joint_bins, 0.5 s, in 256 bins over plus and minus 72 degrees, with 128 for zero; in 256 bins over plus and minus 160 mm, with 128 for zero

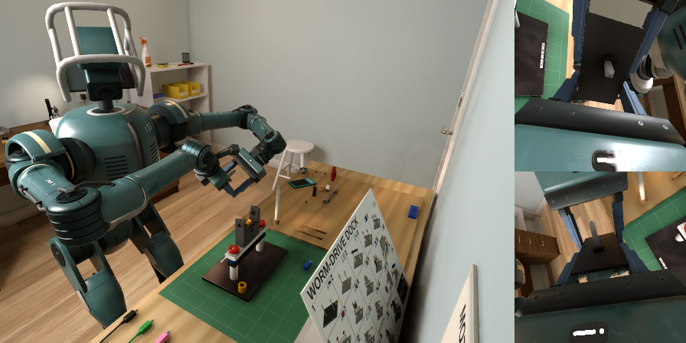R joints 93 15 -86 108 -75 51 20, 323 149 199, -18 68 -71, 89 -19 -40, 69. L joints 83 71 -85 113 -38 80 -54, 318 183 172, -41 -71 -57, -89 19 41, 69. Torso joints 332. Base. Camera 859 -525 637, -47 77 -42, 85 53 3

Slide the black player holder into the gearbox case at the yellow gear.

128 128 128 128 128 128 128 138 128 128 128 128 128 128 128 200 128 128 128 128
